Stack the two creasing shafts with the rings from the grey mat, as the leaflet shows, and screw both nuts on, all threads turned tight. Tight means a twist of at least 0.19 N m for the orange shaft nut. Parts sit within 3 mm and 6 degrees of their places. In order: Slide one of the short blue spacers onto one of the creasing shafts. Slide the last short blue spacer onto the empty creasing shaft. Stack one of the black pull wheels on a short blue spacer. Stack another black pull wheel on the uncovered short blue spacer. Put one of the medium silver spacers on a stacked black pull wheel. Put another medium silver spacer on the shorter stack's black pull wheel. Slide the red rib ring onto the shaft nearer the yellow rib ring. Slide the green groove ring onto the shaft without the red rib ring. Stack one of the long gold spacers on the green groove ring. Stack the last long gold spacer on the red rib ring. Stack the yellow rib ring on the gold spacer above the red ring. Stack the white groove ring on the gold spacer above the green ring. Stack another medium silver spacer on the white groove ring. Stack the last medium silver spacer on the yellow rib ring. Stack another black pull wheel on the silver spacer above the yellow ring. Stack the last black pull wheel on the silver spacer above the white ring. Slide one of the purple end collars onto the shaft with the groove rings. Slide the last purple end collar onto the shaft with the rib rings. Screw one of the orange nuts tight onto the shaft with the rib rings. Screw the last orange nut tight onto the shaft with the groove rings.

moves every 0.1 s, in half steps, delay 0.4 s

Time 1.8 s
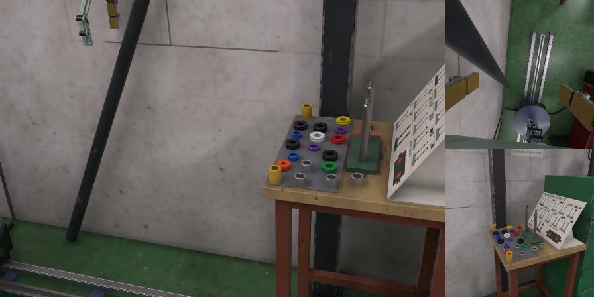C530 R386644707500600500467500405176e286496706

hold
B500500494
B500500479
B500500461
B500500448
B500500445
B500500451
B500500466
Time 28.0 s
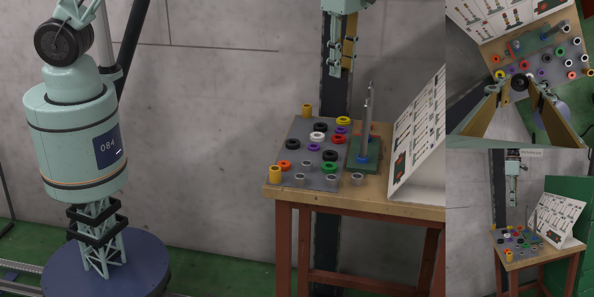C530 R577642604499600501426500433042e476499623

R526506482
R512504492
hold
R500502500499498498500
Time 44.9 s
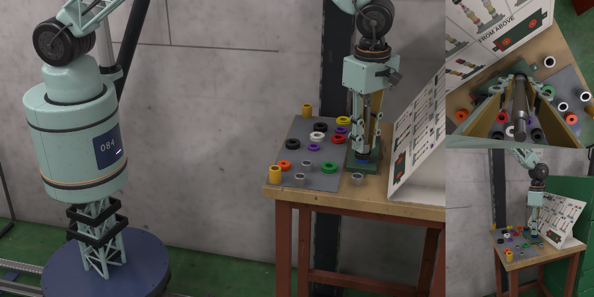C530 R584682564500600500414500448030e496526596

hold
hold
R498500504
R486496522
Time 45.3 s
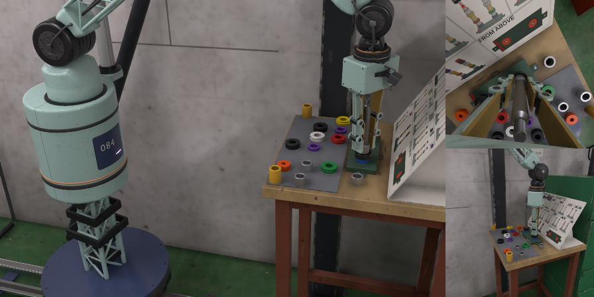C530 R584682564500600500414500448033e496526596

R470492538
R442488525
R417490499
R406492465
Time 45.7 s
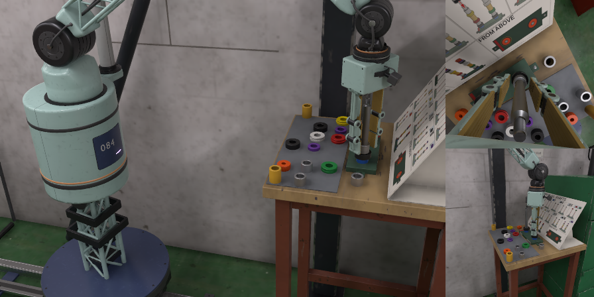C530 R583682565500600500414500448049e495525597

R409496441
R411502428
R411506428
R415508433
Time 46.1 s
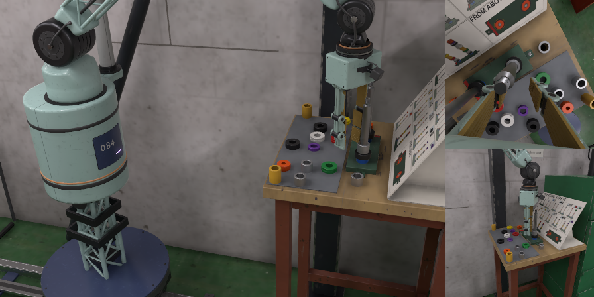C530 R569680568501600499415500448049e486514598

R422512437
R440512452
R461508468
R483504485
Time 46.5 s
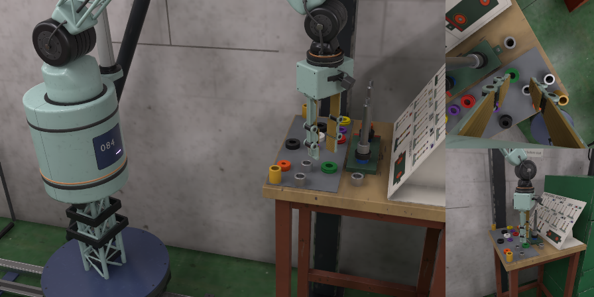C530 R550681553502600500415501448049e476509588

hold
hold
hold
R500516500
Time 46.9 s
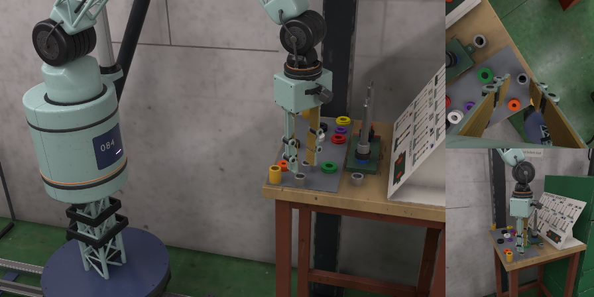C530 R539683544501600501414502448049e472508582

R500532500
R500540500
R500534500
R500526500
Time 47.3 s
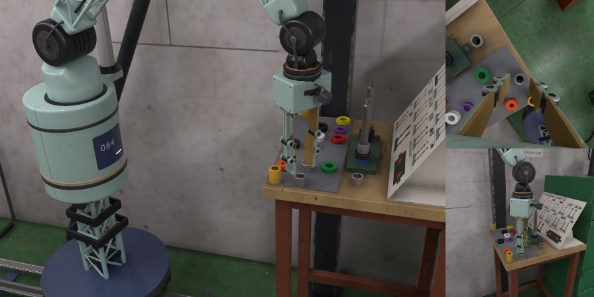C530 R539683544500600500415500448049e473509582

R500518500
R498508501
hold
hold
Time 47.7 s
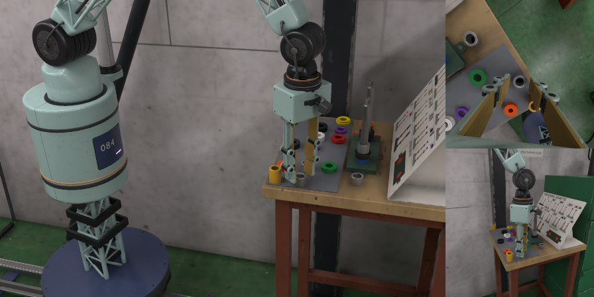C530 R539690544500600500414500448049e476513581

R500500500500500500477
hold
hold
hold
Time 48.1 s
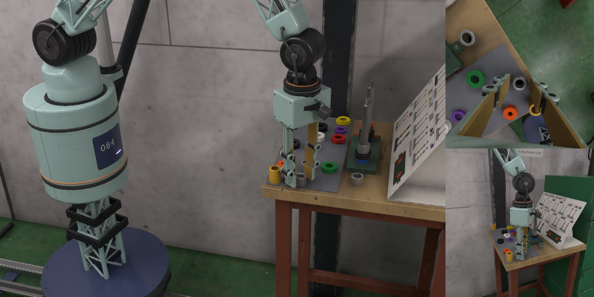C530 R538693544500600500414500448049e477514580

hold
hold
R500496500
R500476500
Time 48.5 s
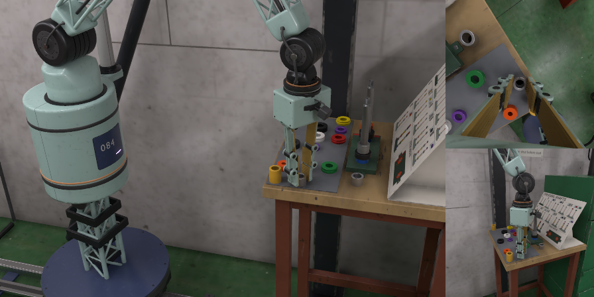C530 R538693544500600500414500448031e477514580

R502450503
R512426511
R526416523501498502500
R541416535
R551420542501496502500
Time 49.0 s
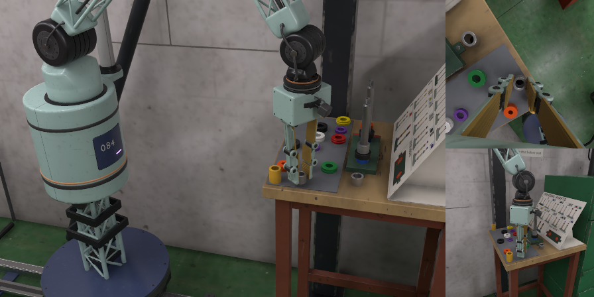C530 R539688544500600500414500448031e475511582

R555424547
R557424551
R558424550502496499500
R558426550
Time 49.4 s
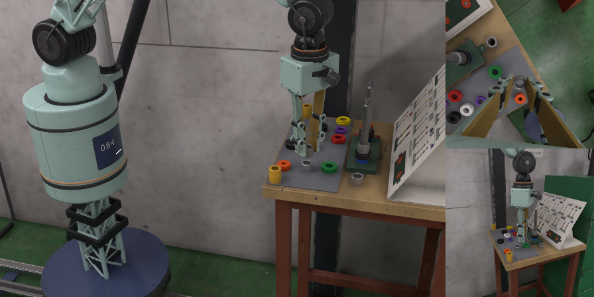C530 R545672550500600500415500447031e471505588

R560430551503496501500
R562436555
R567444558500498500500
R573454564502496499500
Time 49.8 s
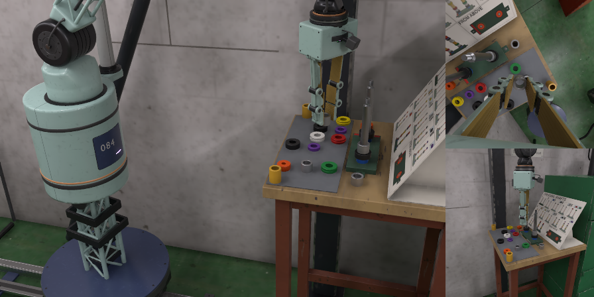C530 R559653562500600499416500445031e470500600

R577468566502496499500
R578484568
R575500567502498499500
R570508559501496497500
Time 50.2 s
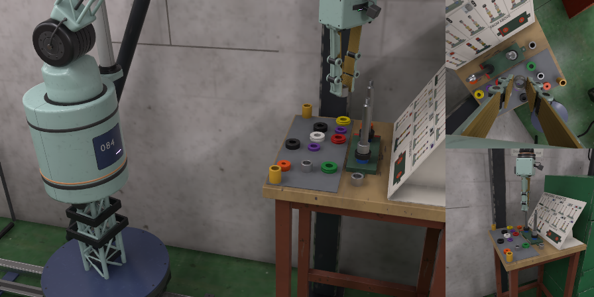C530 R573640574499600499418499443031e474501608

R554512543
R536510531
R517506515
hold
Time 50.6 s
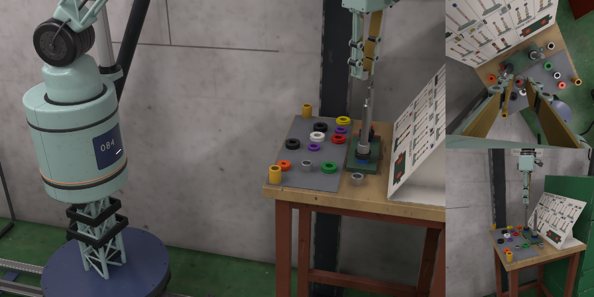C530 R587638587498600499419498442031e482506613

R500500500
hold
R500504500
R500518500
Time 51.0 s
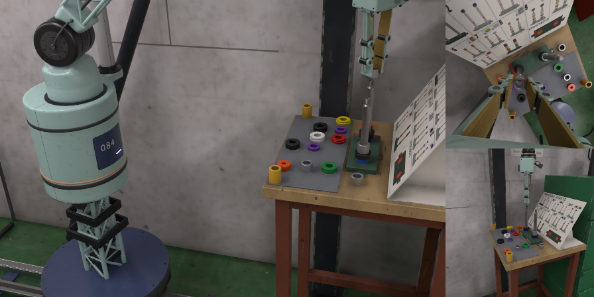C530 R593639592499600500419499441031e487510616

R500536500
R500546500
R500548500
R500558500
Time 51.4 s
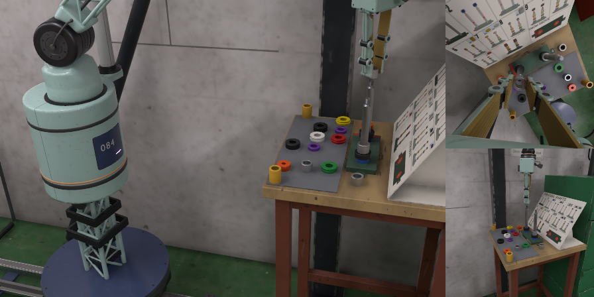C530 R593641592500600500419500441031e487510616

R500576500
R500592500
R500600500
R498596501
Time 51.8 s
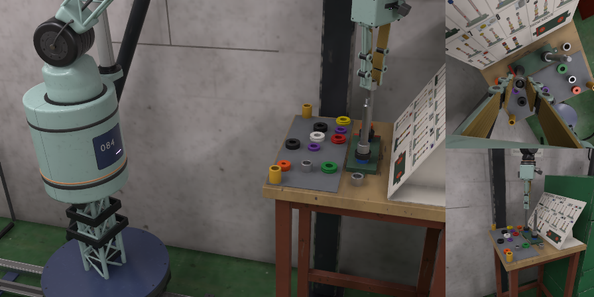C530 R594650592499600500419500441031e490513615

R500584500
R498560501
R500538500
R500516500
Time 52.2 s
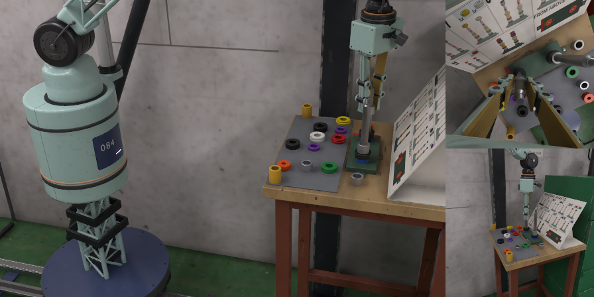C530 R594673592499600500419499441031e498523613

hold
hold
R500500500500500500520
hold
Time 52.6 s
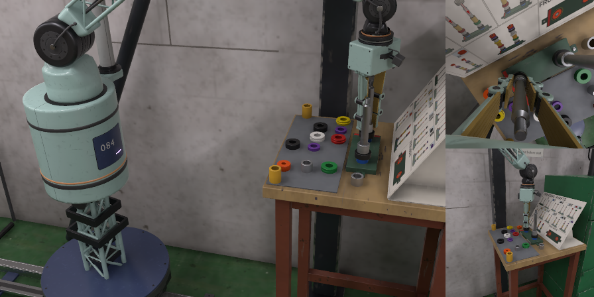C530 R594682592500600500419500441031e501527613

hold
hold
R497500502
R489498515
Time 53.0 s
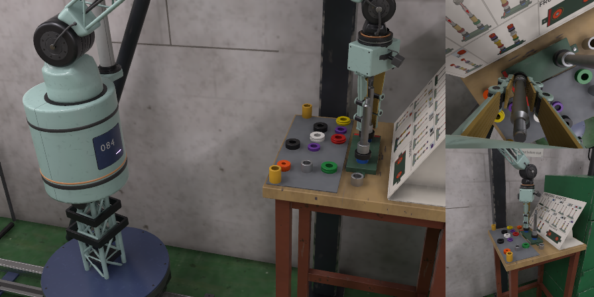C530 R593682592500600500419500441035e501527613

R477494530
R459490543496502498500
R445488543495504496500
R434494524492504496500
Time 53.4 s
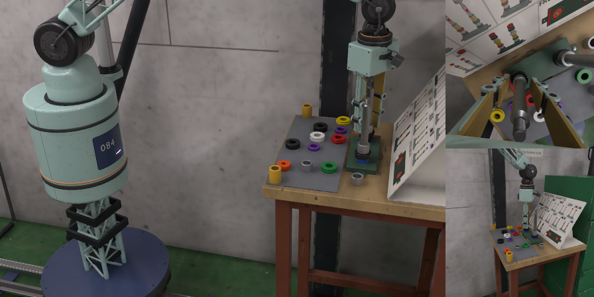C530 R592682593500600500419500441051e501526613

R437506500492504496500
R451512492494504499500
R468514493497502499500
R486508497
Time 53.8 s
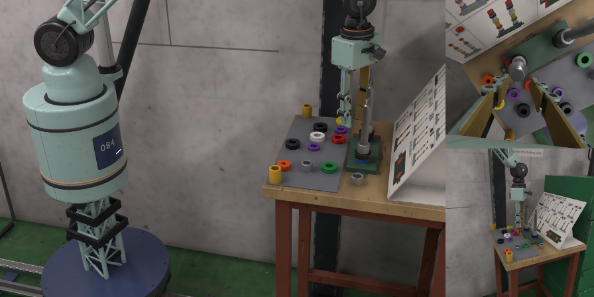C530 R581681601503600496418500443051e493516620

R494502499499500503500
hold
hold
R499518498
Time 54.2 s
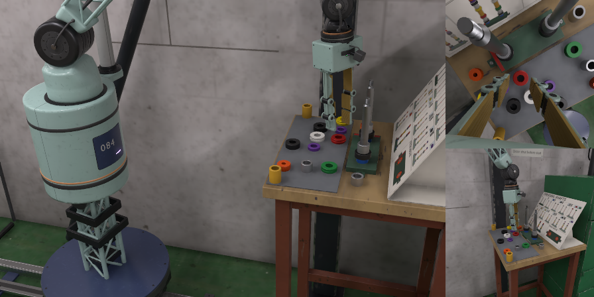C530 R574683600506600493417501444051e490512620

R501536497
R503544498
R502540499
R502530499
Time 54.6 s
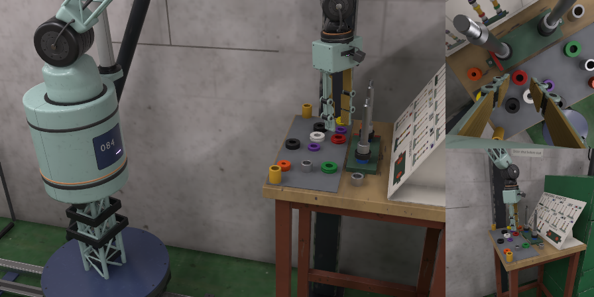C530 R574684600505600493417500445051e491513620

R501520497
R499508498
hold
hold
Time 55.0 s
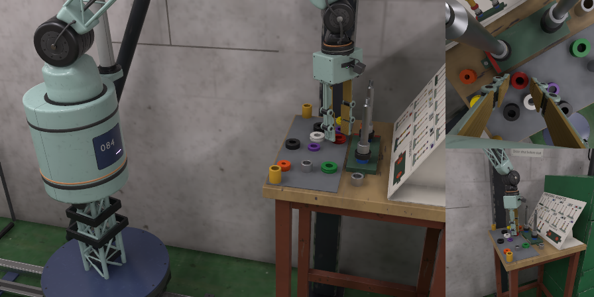C530 R574693599504600493417500445051e495518619

R501500502500500500485
hold
R500500500
hold
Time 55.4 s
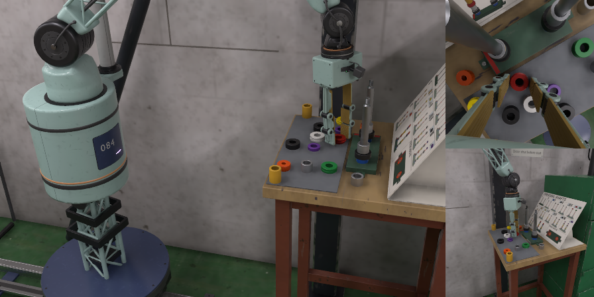C530 R574694599505600493417500445051e496519619

hold
hold
R500496500
R499476503
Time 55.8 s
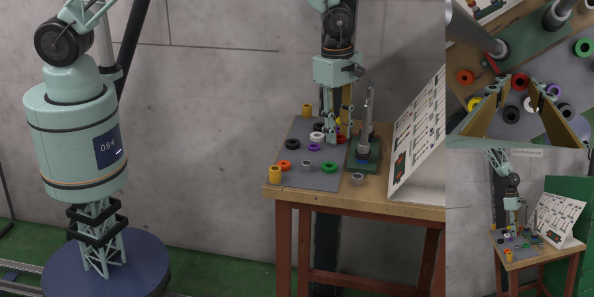C530 R574694599505600493417500445041e496519619

R498450504
R498422504500494500500
R499406503500486500500
R503396501501480502500
R506394498501480504500
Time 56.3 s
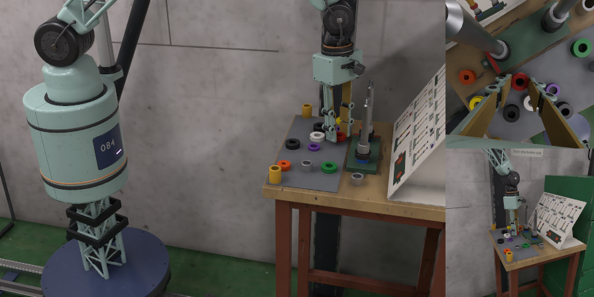C530 R574691599505600493417500445041e495518619

R511394495501480504500
R519394492501480502500
R525398487501480502500
R537408484501480502500
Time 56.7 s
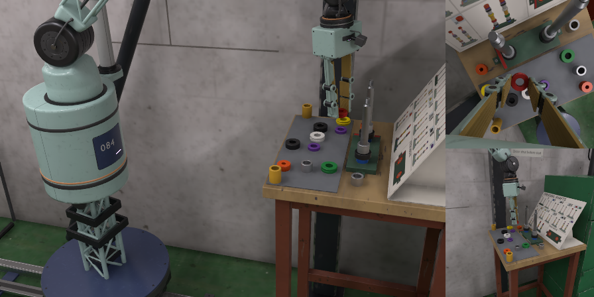C530 R574670600507600493424501436041e485507621

R557434477500480500500
R568462472498482501500
R563492476500488500500
R546508483499492498500
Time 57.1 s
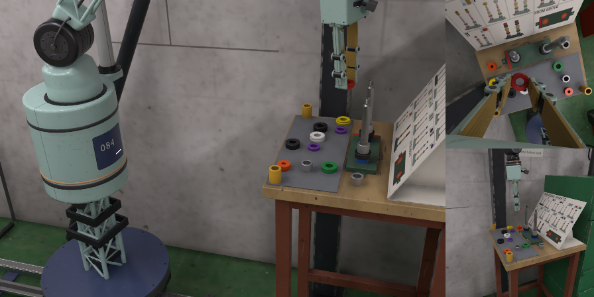C530 R580645598507600495436500423041e476499621

R523508491
R508502497
hold
hold
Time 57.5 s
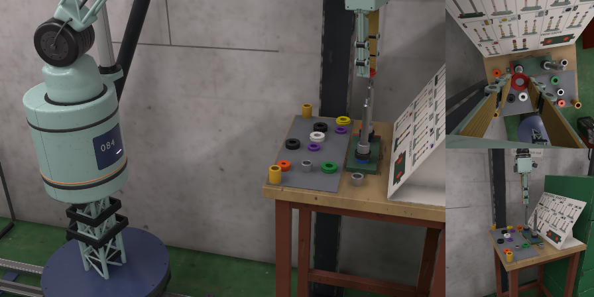C530 R592640593505600496444499417041e483506618

R500518500
R500534500
R502542499
R500540500
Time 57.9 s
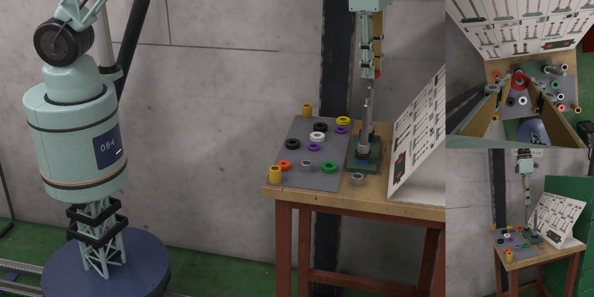C530 R593640592507600495444500417041e483505618

R500550500
R500564500
R500578500
R500584500
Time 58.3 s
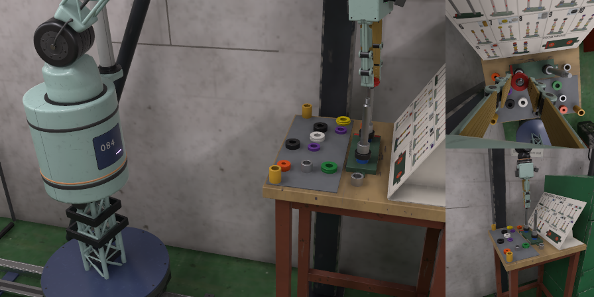C530 R593648592507600495444500417041e486508618

R502584499
R500572500
R500550500
R500532500
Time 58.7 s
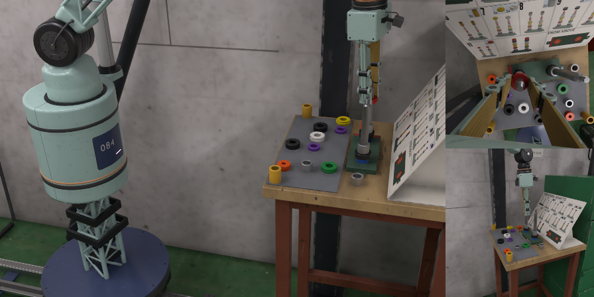C530 R593665592506600495444500417041e492515616

R499514498
hold
R500500500
hold
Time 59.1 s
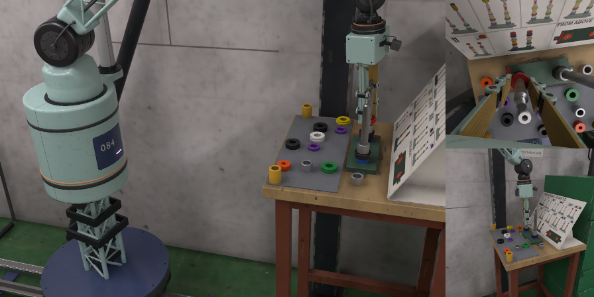C530 R593676592507600495444500417041e496520616

R500500500500500500518
hold
hold
hold
R497500502
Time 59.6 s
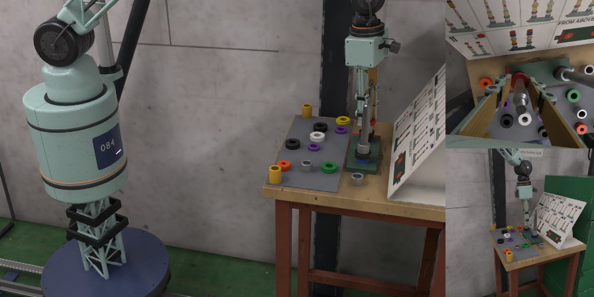C530 R593677592507600495444500417041e496520615

R480496514
R460492520
R436494503501504502500
R426502473502508503500
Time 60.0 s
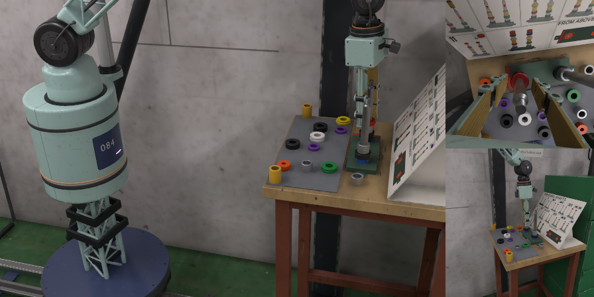C530 R593677592507600495444500417059e496520616

R429510440505510504500
R440514417506510505500
R446518404506512508500
R450520406504512509500
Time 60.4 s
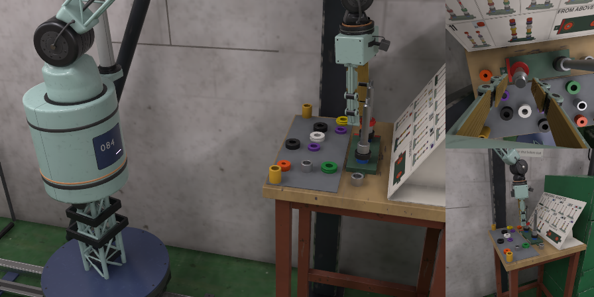C530 R583676594507600495443500418059e490513615

R453518411503512508500
R459516419502510506500
R467512438501508504500
R477508460
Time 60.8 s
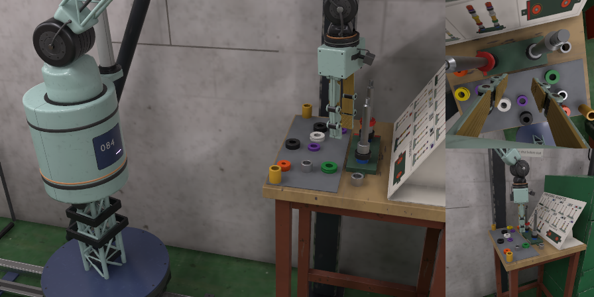C530 R571679579505600498437501422059e486512606

R489504481
R495502493
hold
hold
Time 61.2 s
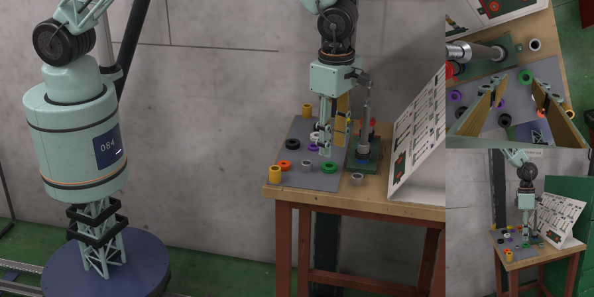C530 R561683561501600501431501428059e484515593

R501518502
R501536502
R500544500
R500538500
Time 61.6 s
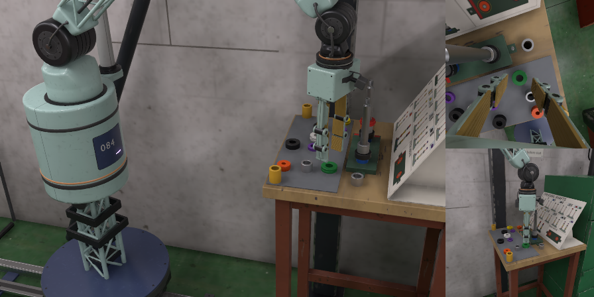C530 R560683559500600500431500428059e484515592

R498528501500502500500
R498522501
R500508500
hold
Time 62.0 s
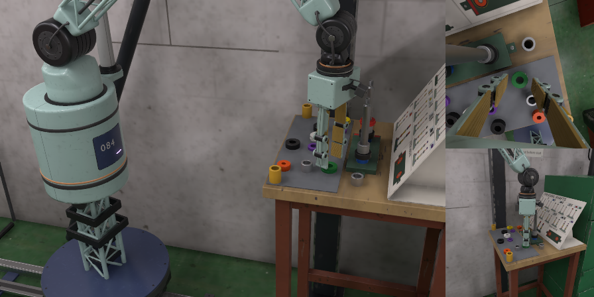C530 R560690559500600500431500428059e488519591

hold
R500500500500500500478
hold
hold
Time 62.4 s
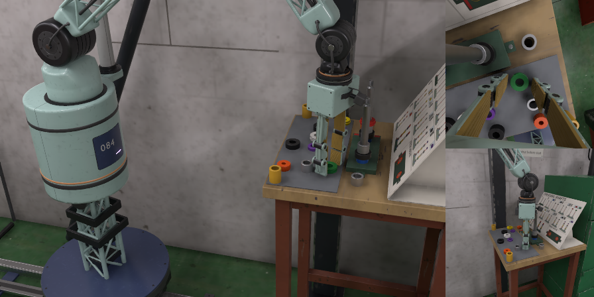C530 R560694559499600500430500428059e489521591

hold
hold
hold
R500486500
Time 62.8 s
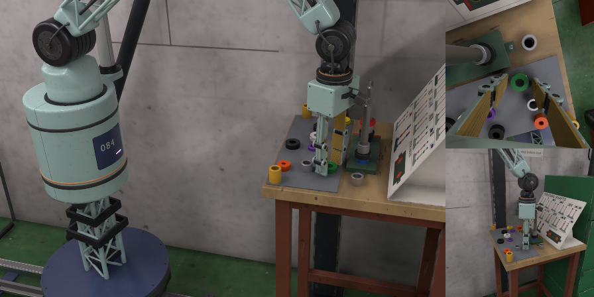C530 R560694559500600500430500428056e489521591

R500462500
R500432500
R503410501
R506396501
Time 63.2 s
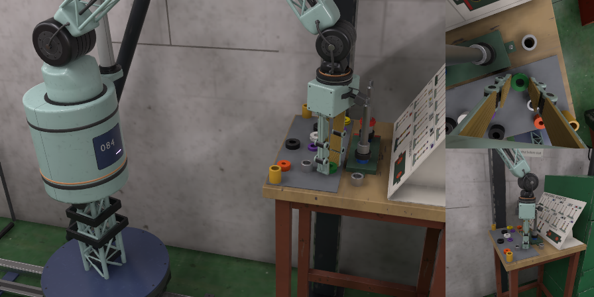C530 R560694559499600500430500428043e488520591

R508390502
R512390504
R517390503
R527394503
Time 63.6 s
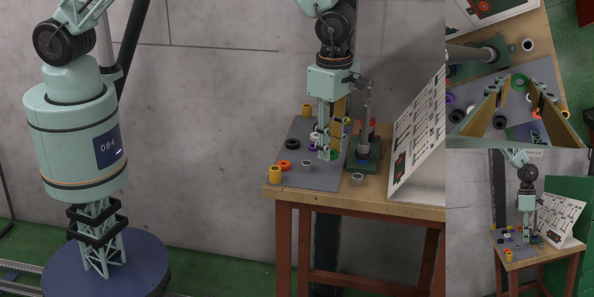C530 R561678559501600500430500428043e480510594

R539400507
R561424511
R579456516
R581490515
